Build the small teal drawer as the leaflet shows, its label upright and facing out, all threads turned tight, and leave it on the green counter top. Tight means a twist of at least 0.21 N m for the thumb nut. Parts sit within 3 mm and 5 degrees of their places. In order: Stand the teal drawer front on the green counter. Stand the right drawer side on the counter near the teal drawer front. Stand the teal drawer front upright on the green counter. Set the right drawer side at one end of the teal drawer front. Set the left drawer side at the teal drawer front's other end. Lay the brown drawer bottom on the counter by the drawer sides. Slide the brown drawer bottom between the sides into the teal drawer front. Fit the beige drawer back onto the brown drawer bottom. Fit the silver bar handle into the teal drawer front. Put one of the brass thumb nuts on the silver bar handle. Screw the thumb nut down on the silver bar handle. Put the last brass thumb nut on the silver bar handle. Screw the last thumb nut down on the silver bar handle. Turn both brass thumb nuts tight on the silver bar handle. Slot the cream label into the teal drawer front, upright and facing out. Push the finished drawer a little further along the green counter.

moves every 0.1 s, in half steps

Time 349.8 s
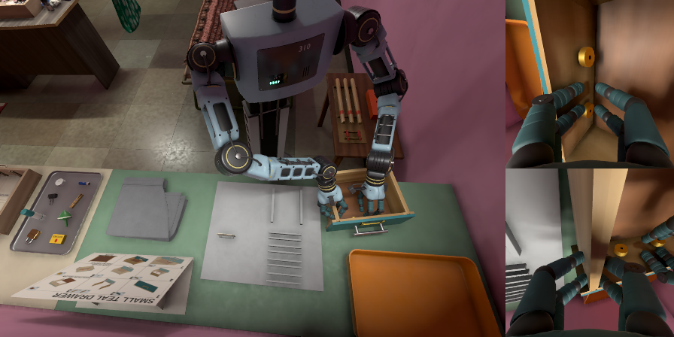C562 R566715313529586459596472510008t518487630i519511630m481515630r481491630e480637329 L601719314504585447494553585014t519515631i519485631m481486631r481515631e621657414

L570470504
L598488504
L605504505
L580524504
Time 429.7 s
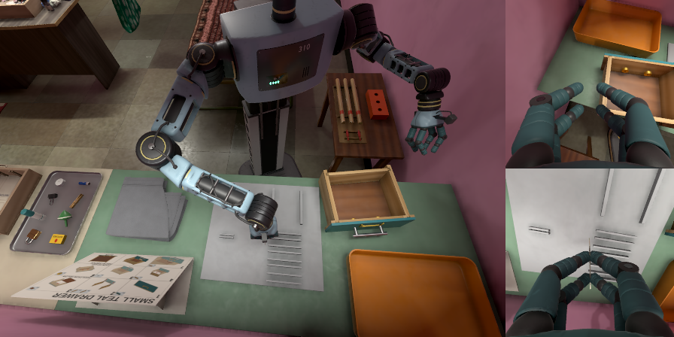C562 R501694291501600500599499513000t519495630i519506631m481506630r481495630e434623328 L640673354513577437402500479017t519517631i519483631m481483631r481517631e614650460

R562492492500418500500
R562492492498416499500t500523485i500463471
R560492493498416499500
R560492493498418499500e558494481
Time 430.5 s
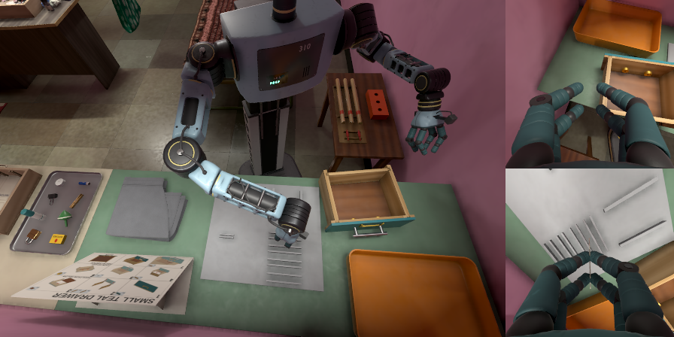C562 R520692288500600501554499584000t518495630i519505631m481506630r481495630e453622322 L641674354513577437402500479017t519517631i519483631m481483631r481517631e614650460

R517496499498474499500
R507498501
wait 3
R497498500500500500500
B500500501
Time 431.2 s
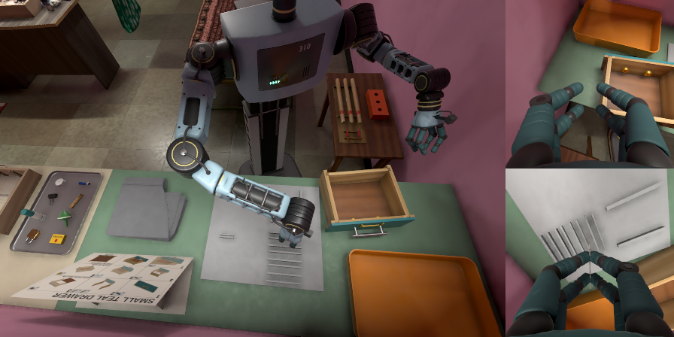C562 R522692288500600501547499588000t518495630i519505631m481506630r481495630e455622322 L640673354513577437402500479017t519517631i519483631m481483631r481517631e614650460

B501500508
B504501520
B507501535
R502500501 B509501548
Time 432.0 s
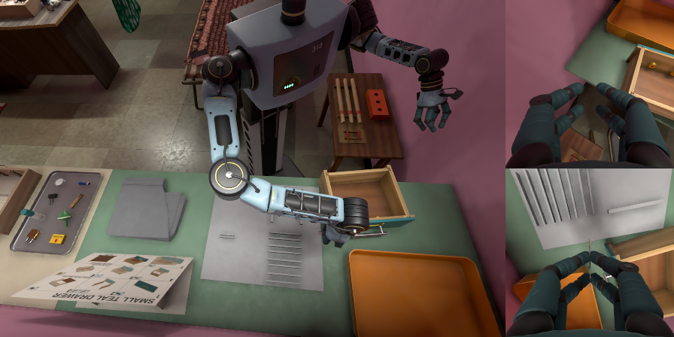C562 R558691288500600501524499597000t518495630i519505631m481506630r481495630e485622305 L657673381528577442410500456017t519517631i519483631m481483631r481517631e605650478

B514502575
B513503571
B512503564
B510502554
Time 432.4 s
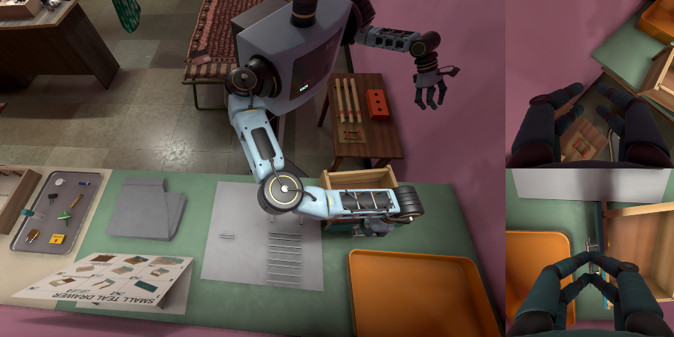C562 R588691295500600501504499600000t518495630i519505631m481506630r481495630e513622296 L665673406539577449421500439017t519517631i519483631m481483631r481517631e594650490

B508501542
Ri500463470 B505501528
B502500513
hold
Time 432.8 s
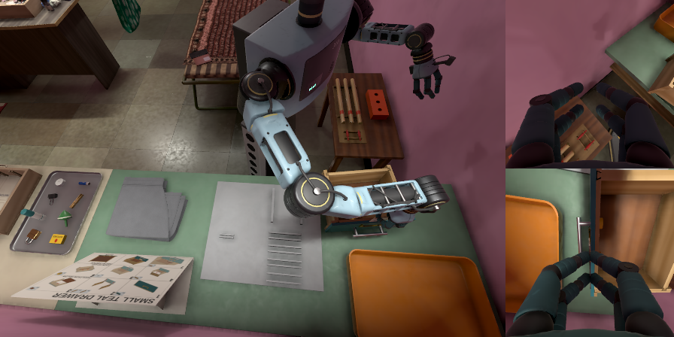C562 R600691300499600501495499600000t518495630i519505631m481506630r481495630e525622294 L667674418544577453427500432017t519517631i519483631m481483631r481517631e589650495

hold
hold
hold
R502514501
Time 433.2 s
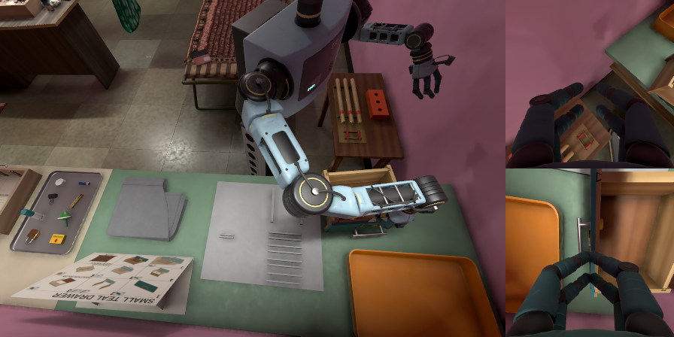C562 R600691300500600501495499600000t518495630i519505631m481506630r481495630e525622294 L667673417544576453427500432017t519517631i519483631m481483631r481517631e589650495

R502528501
R502540501
R502542501
R500530503
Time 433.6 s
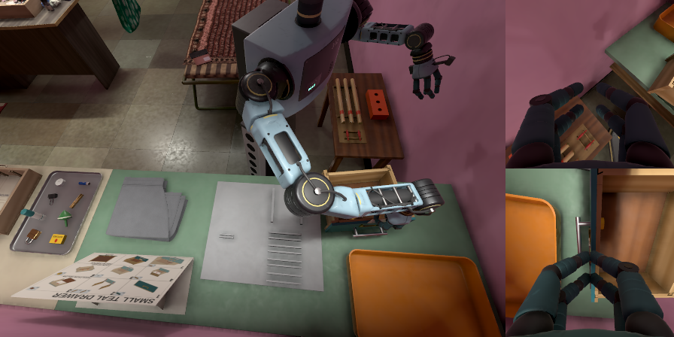C562 R600696300499600501495499600000t518495630i519505631m481506630r481495630e526625296 L667673417544577453427500432017t519517631i519483631m481483631r481517631e589650495

hold
R499504502
hold
hold
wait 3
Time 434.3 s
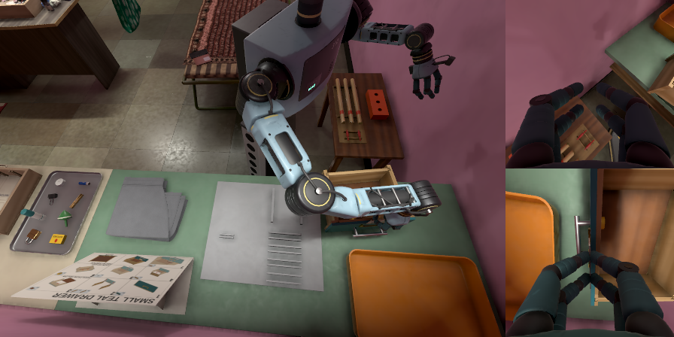C562 R601699300500600501495499600000t518495630i519505631m481506630r481495630e527626296 L667673417544577453427500432017t519517631i519483631m481483631r481517631e589650495

hold
R496498499
hold
Rt500523486m501466473r501534474
hold
R497500500
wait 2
R489498491513498490500t500518490i501468477m501471480r501528481
R481500482525498482500t500514493i501473482m501476485r501523486
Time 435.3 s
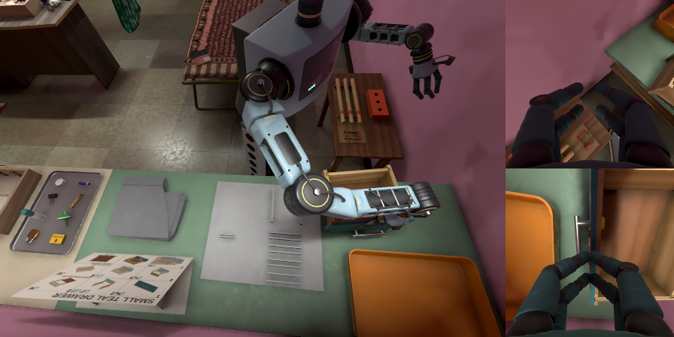C562 R600699299502600504494496600000t518494630i519506631m481506630r481495630e526626296 L667674418544577453427500432017t519517631i519483631m481483631r481517631e589650495

R480502480525498479500t500512494i501476485m501480488r501519489
R485506490516500484500t500510496i501479488m501483490r501517491
R492506501506500490500t500509496i501481489m501485492r501515492
R495504509t500508496i501483490m501486492r501513493
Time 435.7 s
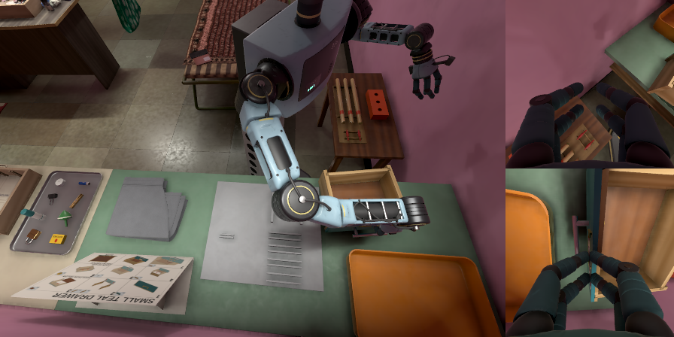C562 R598700298510599513493487599000t518494631i519506631m481507630r481495631e519627293 L667673417544577453427500432017t519517631i519483631m481483631r481517631e589650495

R498502512t500508497i501484491m501487493r501512494
R497500510t500507497i501485492m501488494r501512494
R496502507i501485492m501489494r501511494
Ri501486493m501489495r501511495
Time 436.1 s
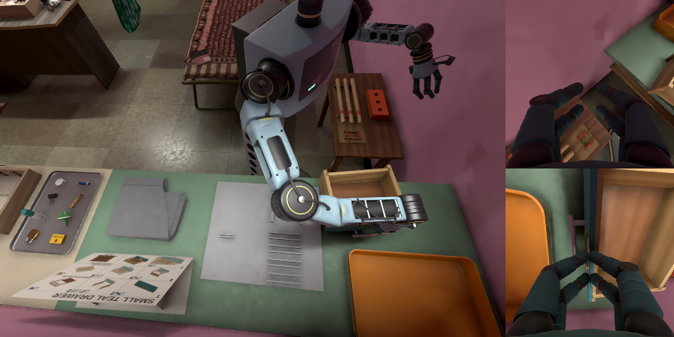C562 R598700299511599513493487599000t518493631i519505631m481507630r481494631e518628293 L667673417544577453427500432017t519517631i519483631m481483631r481517631e589650495

R497504503t500507497i501486493m501489495r501510495
R499506502i501486493m501490495r501510495
R499508502i501486493m501490495r501510495
R499508502i501486493m501490495r501510495
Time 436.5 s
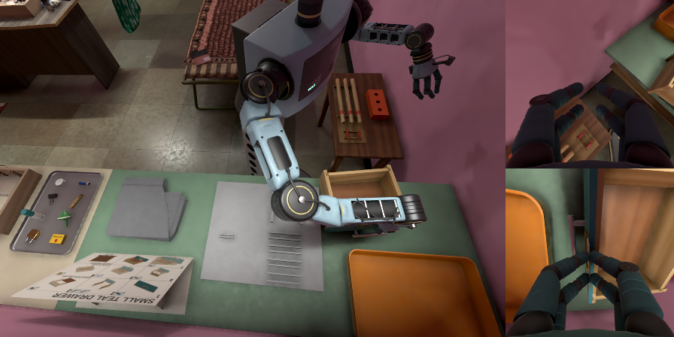C562 R598701299511599513493487599000t518493631i519506631m481507630r481494631e518628293 L667673417544577453427500432017t519517631i519483631m481483631r481517631e589650495

R496506502i501486493m501490495r501510495
Ri501486493m501490496r501510496
R492502501
R492500501
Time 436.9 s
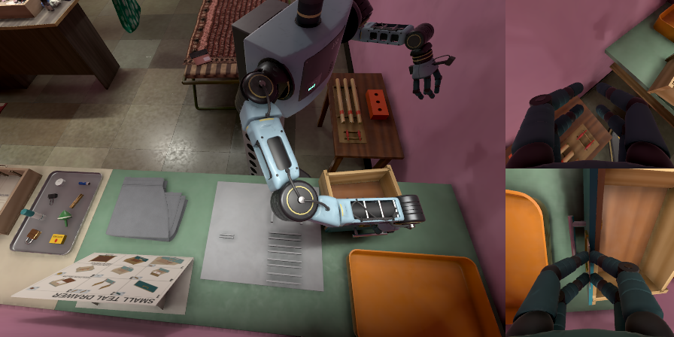C562 R598702300511599513493487599000t518493631i519506631m481507631r481493631e518629294 L667673417544577453427500432017t519517631i519483631m481483631r481517631e589650495

R490500499
R492500501500500503500
R496500499499500507500
R500502500500500513500
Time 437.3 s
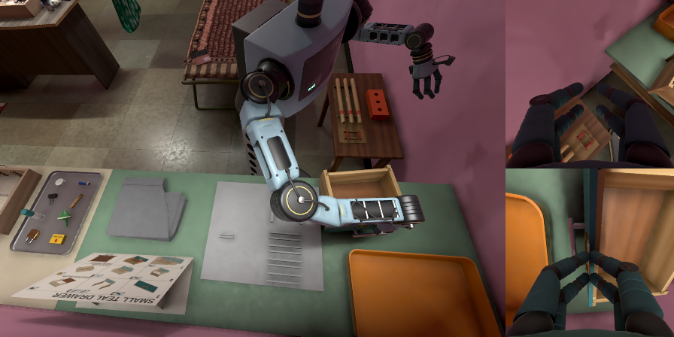C562 R597702299509599513493487599000t518493631i519506631m481506631r481493631e518629293 L667673417544577453427500432017t519517631i519483631m481483631r481517631e589650495

R503502500500498516500
R504504501500498516500
R504504501
R502504501498500509500
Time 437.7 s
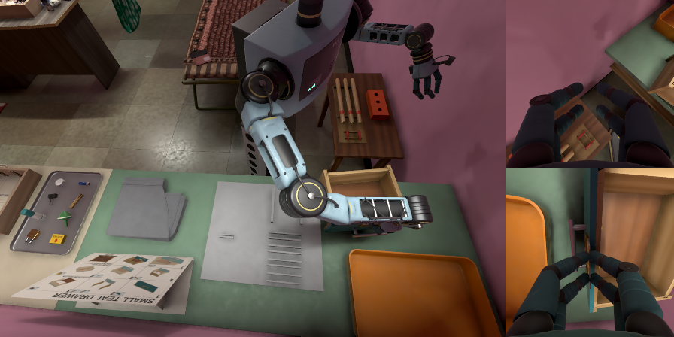C562 R598703299501599513494487599000t518493631i519506631m481506631r481493631e523629295 L667673417544577453427500432017t519517631i519483631m481483631r481517631e589650495

R500506503496500505500
R500510503493500502500
R500514503490500499500
R500514503487500500500
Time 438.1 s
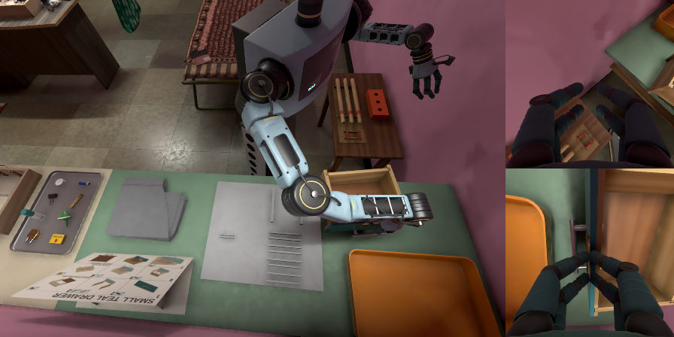C562 R599704300500599510494490599000t518493631i519506631m481506631r481493631e525629296 L667673417544577453427500432017t519517631i519483631m481483631r481517631e589650495

R499514502
R499512502492500501500
hold
R497504500496500499500
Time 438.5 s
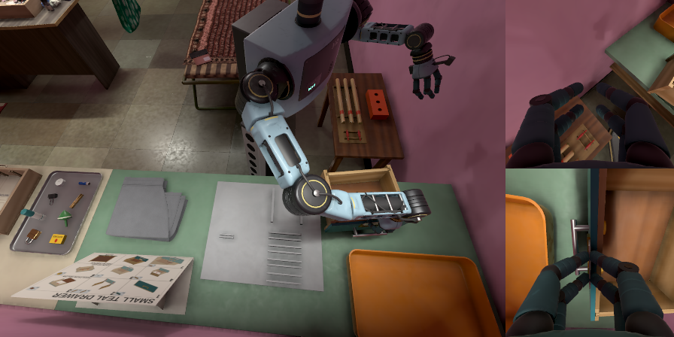C562 R599707300499600505495495600000t518493631i519506631m481506631r481493631e526630297 L667673418544577453427500432017t519517631i519483631m481483631r481517631e589650495

R497500500
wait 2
Rt500505498i501490495m501493497r501508496
Rt500502499i500496498m500498499r500503499
Rt500499500i500501500m500501500r500499500
